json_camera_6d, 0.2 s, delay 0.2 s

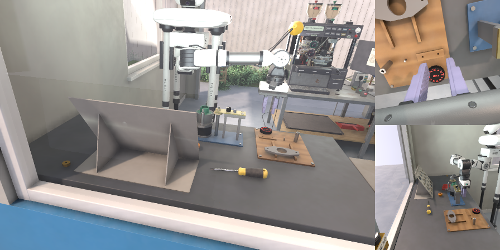R 352 -63 1005, -5 90 43, -98 -12 15, 28. Base. Camera 517, 4 -90 -43
{"arm": {"position": [0.352, -0.063, 1.005], "rotation": [-0.187, 0.417, -0.890, -0.981, -0.124, 0.148], "gripper": 0.028}, "base": [0.000, 0.000, 0.000]}

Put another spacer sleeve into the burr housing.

{"arm": {"position": [0.470, -0.037, 1.020], "rotation": [-0.186, 0.412, -0.892, -0.982, -0.116, 0.151], "gripper": 0.028}, "base": [0.000, 0.000, 0.000]}
